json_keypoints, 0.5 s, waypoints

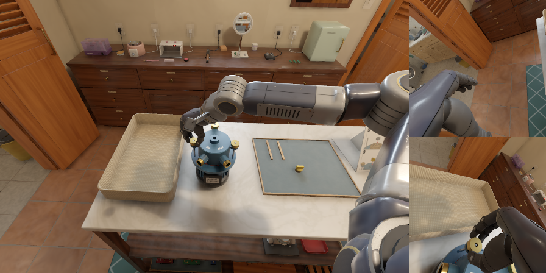R 520 -57 208, 0 0 -100, 83 56 0, 19, tips 13 27 124, 24 61 126, 6 62 126, -10 43 55, -22 42 51. L 378 441 308, 0 0 -100, -94 -35 0, 96, tips 15 12 123, 21 -106 124, 4 -106 125, -13 -107 122, -28 -104 102. Base. Head -12 45. Camera 100 -3 641, 70 -15 -70, -21 -98 1
{"right": {"points": [520.3, -57.9, 328.2, 503.6, -68.4, 208.2, 536.0, -46.3, 208.2], "thumb": [13.1, 27.5, 124.2], "index": [24.2, 61.1, 125.5], "middle": [5.6, 62.5, 125.6], "ring": [-10.1, 43.3, 55.5], "little": [-22.1, 42.1, 50.7]}, "left": {"points": [377.9, 440.8, 427.6, 324.0, 421.0, 307.4, 432.7, 461.3, 307.9], "thumb": [15.0, 12.0, 123.1], "index": [21.1, -105.7, 124.2], "middle": [4.0, -106.2, 125.3], "ring": [-12.5, -106.9, 121.5], "little": [-28.1, -104.4, 102.2]}, "base": [0.0, 0.0, 0.000], "head": [-0.207, 0.787]}

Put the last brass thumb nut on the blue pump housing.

{"right": {"points": [521.5, -57.9, 327.7, 509.3, -54.0, 207.7, 532.7, -61.8, 207.7], "thumb": [15.7, 39.3, 120.8], "index": [23.0, 55.7, 123.4], "middle": [5.5, 54.8, 122.7], "ring": [-10.3, 43.6, 55.3], "little": [-21.7, 42.1, 50.7]}, "left": {"points": [377.7, 440.6, 427.7, 323.8, 420.9, 307.4, 432.5, 461.2, 308.0]}, "base": [-0.1, 0.0, 0.000]}
